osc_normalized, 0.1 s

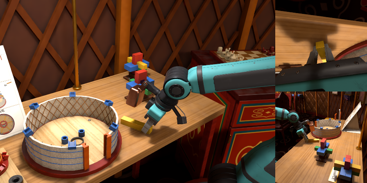R 369 82 19, 39 3 -92, -7 100 0, 23. Camera -9 819 611, 44 -76 -48, -84 -53 7

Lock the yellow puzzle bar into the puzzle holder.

[-0.004, -0.055, 0.080, -0.001, 0.002, -0.042, 1.00]
